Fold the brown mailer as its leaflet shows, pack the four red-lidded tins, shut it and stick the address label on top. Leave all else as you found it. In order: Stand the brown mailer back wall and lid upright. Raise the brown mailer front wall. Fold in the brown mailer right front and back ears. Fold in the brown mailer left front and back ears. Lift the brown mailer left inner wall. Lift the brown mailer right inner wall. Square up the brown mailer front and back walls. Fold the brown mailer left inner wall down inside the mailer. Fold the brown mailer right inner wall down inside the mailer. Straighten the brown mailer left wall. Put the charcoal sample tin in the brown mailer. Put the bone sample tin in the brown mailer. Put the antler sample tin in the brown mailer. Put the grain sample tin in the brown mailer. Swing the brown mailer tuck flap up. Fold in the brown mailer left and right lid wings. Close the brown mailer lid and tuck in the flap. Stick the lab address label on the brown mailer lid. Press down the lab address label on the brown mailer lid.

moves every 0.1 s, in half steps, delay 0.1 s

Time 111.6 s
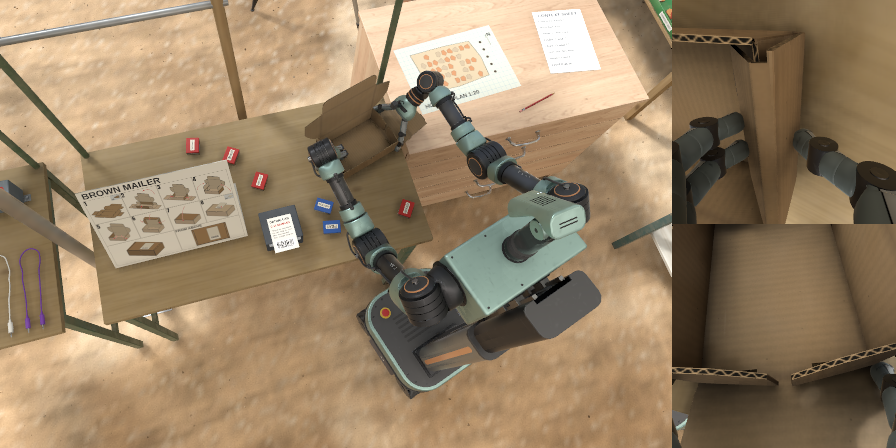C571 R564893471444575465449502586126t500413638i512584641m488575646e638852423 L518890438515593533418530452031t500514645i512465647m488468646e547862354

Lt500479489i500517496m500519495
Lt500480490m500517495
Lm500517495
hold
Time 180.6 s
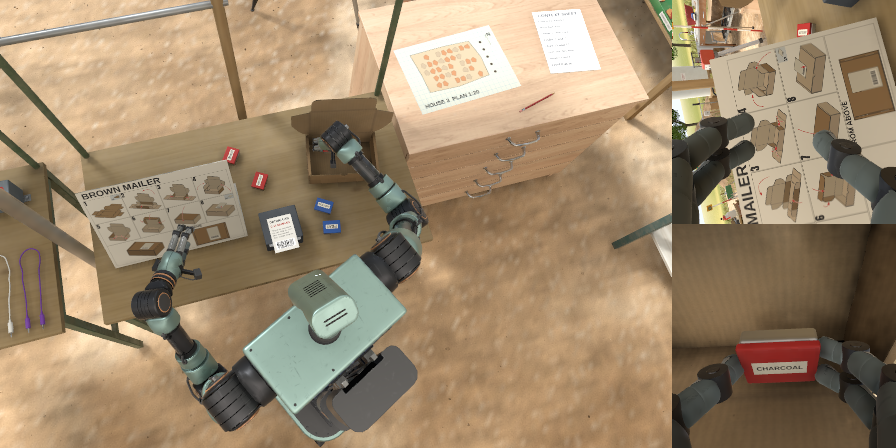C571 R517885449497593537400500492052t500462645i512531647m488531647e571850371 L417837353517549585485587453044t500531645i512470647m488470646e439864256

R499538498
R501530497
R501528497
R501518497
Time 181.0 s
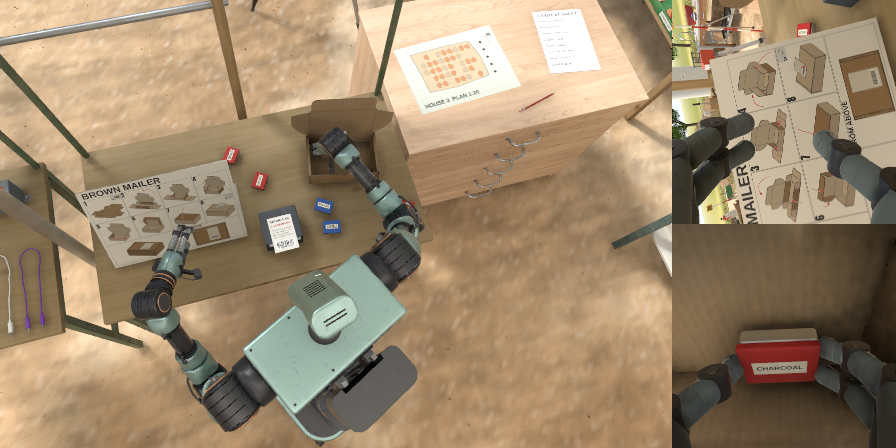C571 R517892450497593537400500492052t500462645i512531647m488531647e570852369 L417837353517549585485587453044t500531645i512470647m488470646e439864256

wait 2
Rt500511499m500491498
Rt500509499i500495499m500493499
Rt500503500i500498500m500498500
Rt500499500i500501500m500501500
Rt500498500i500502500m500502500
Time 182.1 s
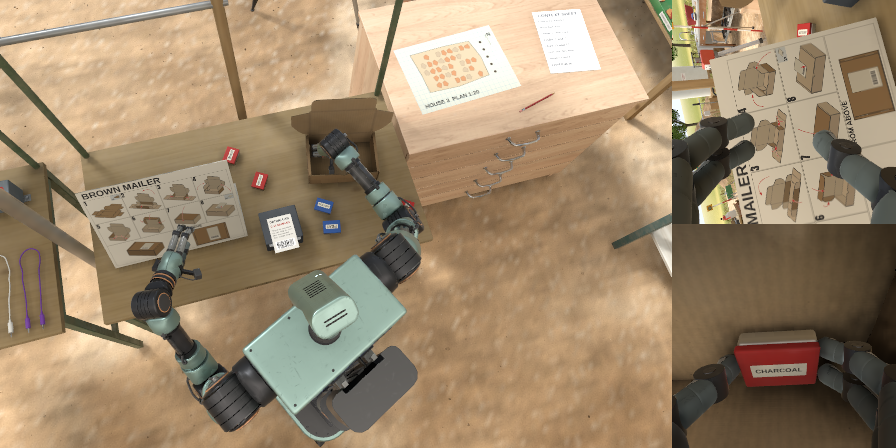C571 R517893450497593537400500492058t500458645i512532646m488534647e570852368 L417837353517549585485587453044t500531645i512470647m488470646e439864256

Rt500486500i500533498
Rt500494500i500527497
Ri500517497
Ri500506499
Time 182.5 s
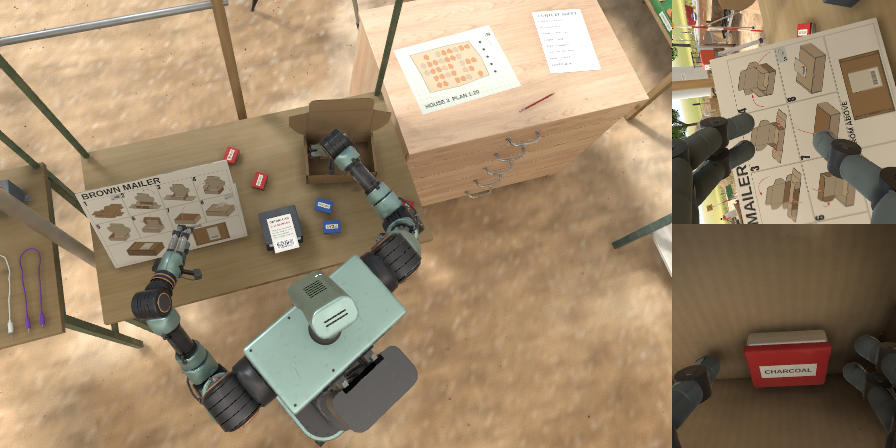C571 R517894450497593537400500492100t500442646i512564645m488555647e570852368 L417837353517549585485587453044t500531645i512470647m488470646e439864256

R499494498i500497501
R499484498i500490502
R501470497i500488502
R501452497i500491502
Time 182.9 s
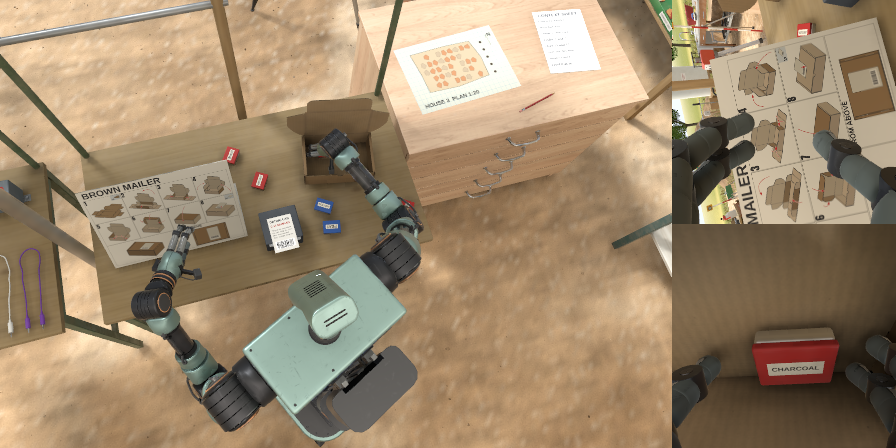C571 R516892450497593537400500492100t500443646i512564645m488556647e570852369 L417837353517549585485587453044t500531645i512470647m488470646e439864256

R501438497
R501420493
R492412484
R458424475i500499500
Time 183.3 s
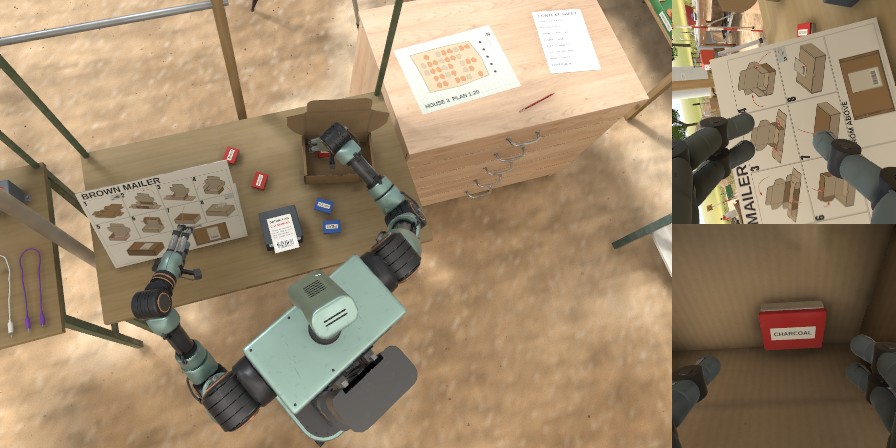C571 R517881449497593537400500492097t500442646i512558647m488556647e571849372 L417837353517549585485587453044t500531645i512470647m488470646e439864256

R419454465
R390478462
R377490463
R377498463
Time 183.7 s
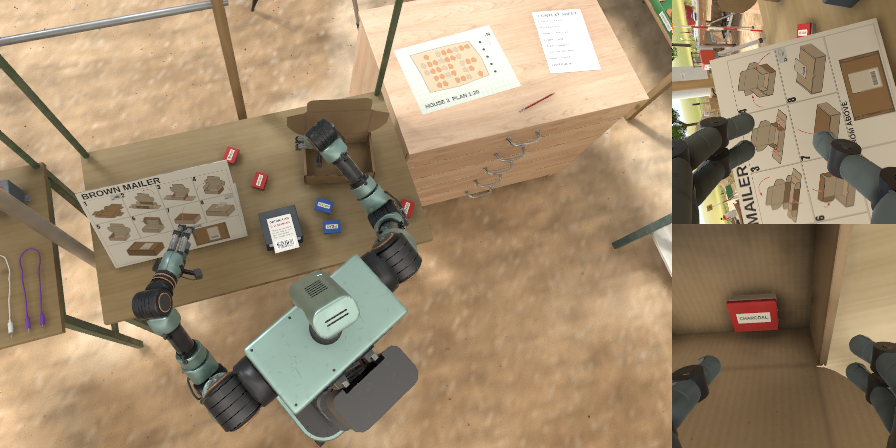C571 R500870443497593537400500492097t500443646i512557647m488556647e546854370 L417837353517549585485587453044t500531645i512470647m488470646e439864256

R379498462
R381498462
R382498464501496502500
R391502478501478502500
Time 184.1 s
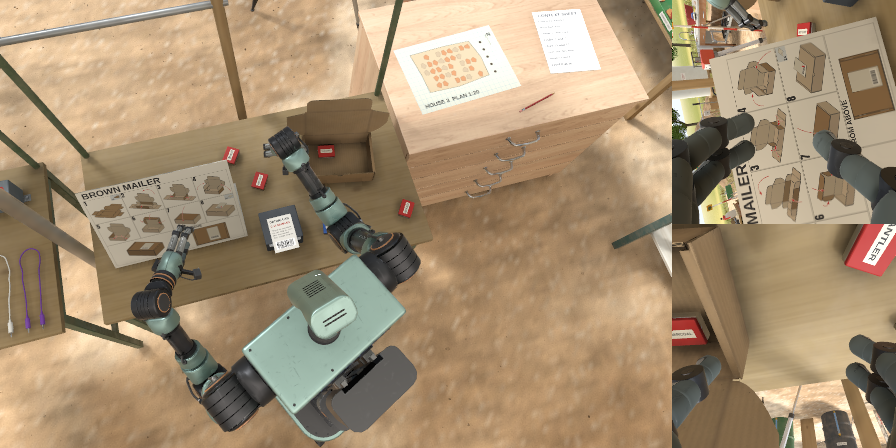C571 R478871437498593537400500492097t500443646i512557647m488556647e525854362 L417837353517549585485587453044t500531645i512470647m488470646e439864256

R407508494500458500500
R425512512500442500500
R436516520501432502500
R445516524501428502500
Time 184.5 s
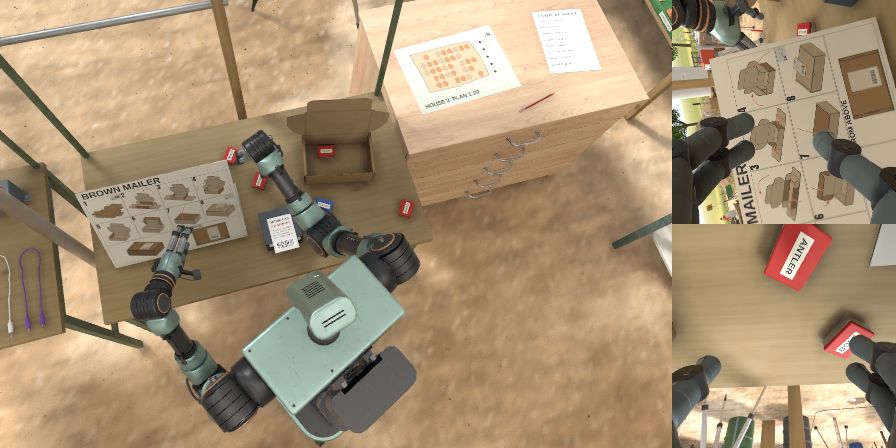C571 R457872435489593535405501468097t500443646i512557647m488556647e513849360 L416837352517549585485587453044t500531645i512470647m488470646e439864256

R445516524501426502500
R443514525501426502500
R443514525501428502500
R447512523501434502500
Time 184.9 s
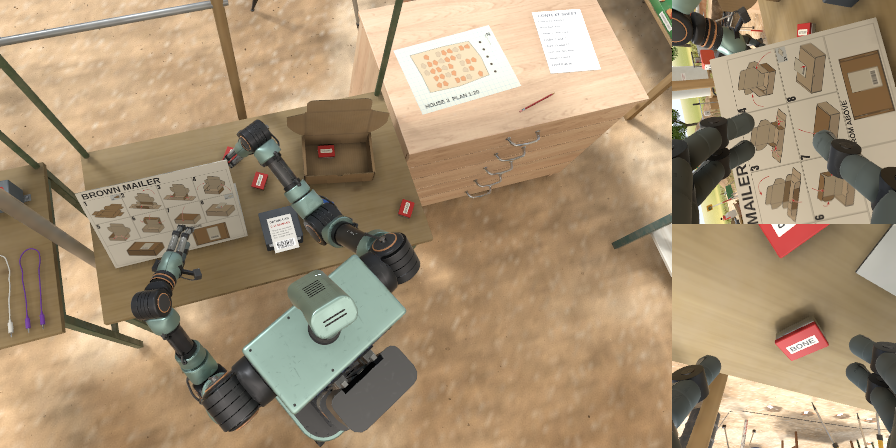C571 R445876440473593525434500425097t500443646i512557647m488556647e512844368 L417837353517549585485587453044t500531645i512470647m488470646e439864256

R452512520500438500500
R464508514500454500500
R483502507501476502500
hold
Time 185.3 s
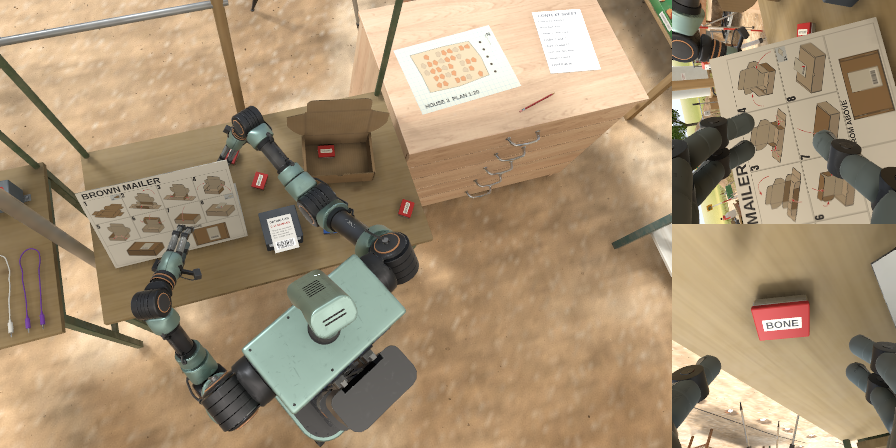C571 R434879444465593510472500404097t500443646i512557647m488556647e506830378 L416837353517549585485587453044t500531645i512470647m488470646e439864256

hold
R504496498
hold
hold
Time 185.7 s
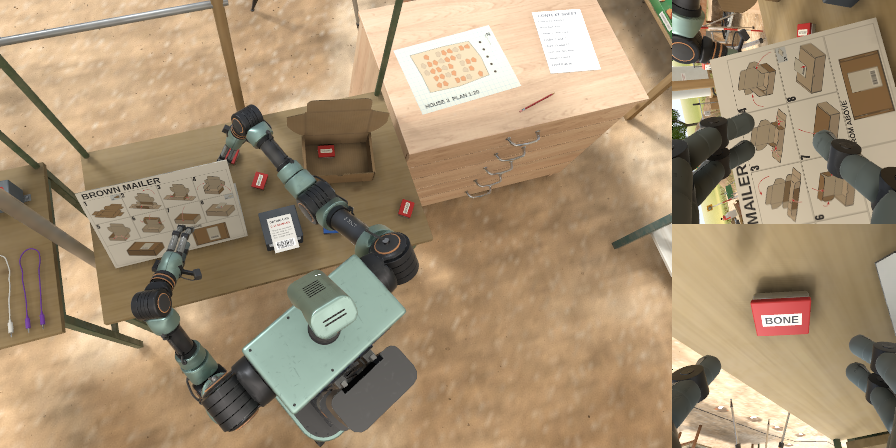C571 R434879444464593510473500404097t500443646i512557647m488556647e507831377 L417837352517549585485587453044t500531645i512470647m488470646e439864256

R503496501
R504496500
hold
hold
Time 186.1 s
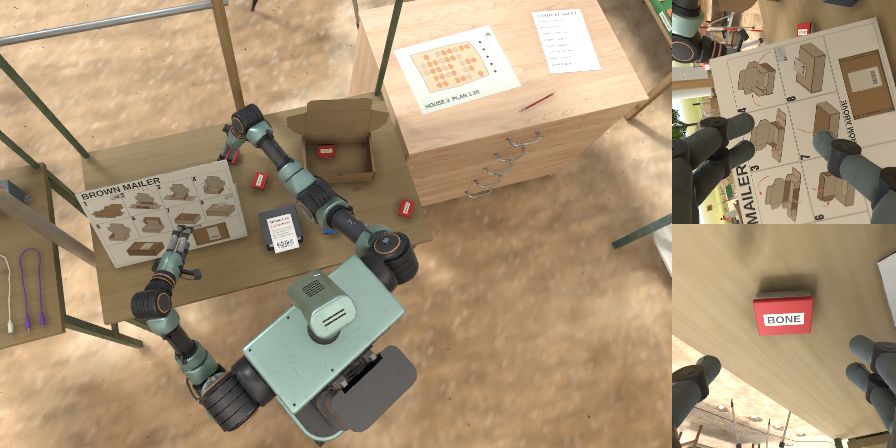C571 R434879445464593510473500404097t500443646i512557647m488556647e507830378 L416837353517549585485587453044t500531645i512470647m488470646e439864256

hold
R502516499t500504500i500496500m500496500
R504536498t500512500i500489500m500489500
R504546498i500489500m500488500
R504544498t500508500i500489500m500488500
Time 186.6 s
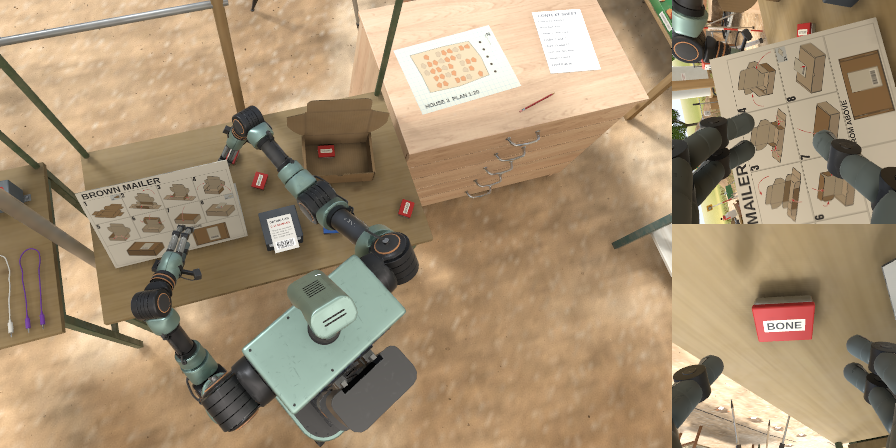C571 R434882445464593510473500404089t500447646i512553647m488552647e507831377 L417837353517549585485587453044t500531645i512470647m488470646e439864256

R501536497t500504500i500488500m500488500
R503530496t500504500i500488500m500488500
R501526497t500505500i500490500m500495500
R504524498t500507500i500495500m500495500
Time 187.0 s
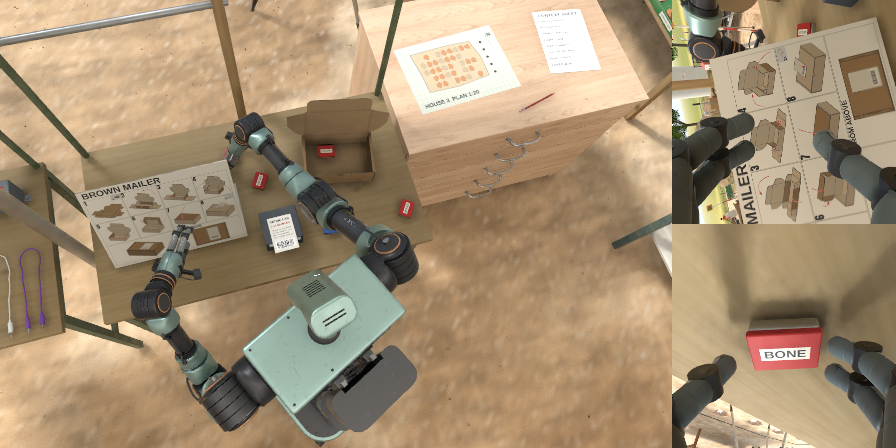C571 R434891445464593510473500404065t500455646i512538647m488537647e507831377 L417837353517549585485587453044t500531645i512470647m488470646e439864256

R504514498t500501500i500499500m500499500
R504500498t500507499i500494499m500492499
R503478496t500517497i500486497m500485497
R501454497t500526494i500479495m500478495
